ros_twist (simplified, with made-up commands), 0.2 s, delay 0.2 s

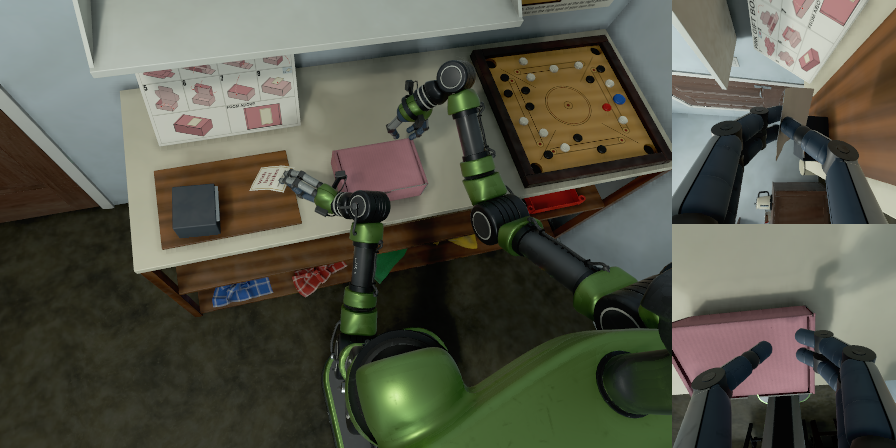R 695 -80 899, 3 0 -100, 0 -100 0, 24, tips 0 -21 145, 12 20 146, -12 20 147. L 607 265 920, 67 74 -8, -4 -8 -100, 0, tips 0 4 143, 12 -7 146, -12 -7 147. Base. Camera 110 354 1900, 34 -17 -93, -24 -97 9

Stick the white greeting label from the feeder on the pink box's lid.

right_twist: {linear: {x: 0.000, y: 0.000, z: 0.000}, angular: {x: 0.00, y: 0.00, z: 0.00}}
right_gripper: {position: 0.024}
right_thumb: {thumb_x: 0.000, thumb_y: 0.000, thumb_z: 0.000}
right_index: {index_x: 0.000, index_y: 0.000, index_z: 0.000}
right_middle: {middle_x: 0.000, middle_y: 0.000, middle_z: 0.000}
left_twist: {linear: {x: -0.009, y: -0.256, z: 0.013}, angular: {x: 0.03, y: 0.00, z: -0.87}}
left_gripper: {position: 0.000}
left_thumb: {thumb_x: 0.000, thumb_y: 0.000, thumb_z: 0.000}
left_index: {index_x: 0.000, index_y: 0.000, index_z: 0.000}
left_middle: {middle_x: 0.000, middle_y: 0.000, middle_z: 0.000}
cmd_vel: {linear: {x: 0.000, y: 0.000}, angular: {z: 0.00}}
